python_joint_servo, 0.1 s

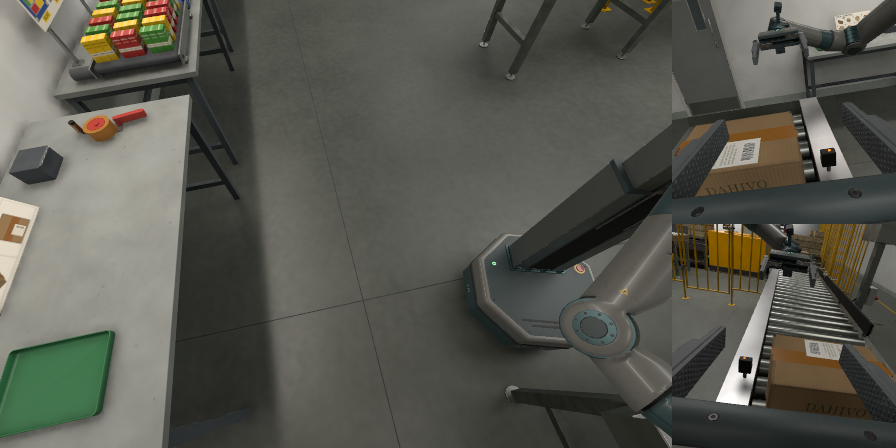R joints 45 30 -37 91 -57 77 -65, 570 -28 329, -27 95 -17, 96 28 0, 128. L joints 39 89 -62 114 -5 46 -109, 472 310 331, 27 -95 -18, -96 -27 -1, 128. Torso joints 805. Base. Camera 482 -881 840, -47 -9 -88, -9 99 -5
right.servo_j([0.790, 0.521, -0.640, 1.592, -0.998, 1.342, -1.133])
right.gripper.move(0.128)
left.servo_j([0.688, 1.555, -1.089, 1.997, -0.086, 0.806, -1.910])
left.gripper.move(0.128)
torso.move(0.805)
base.move(0.000, 0.000, 0.000)

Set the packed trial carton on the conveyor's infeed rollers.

finish()
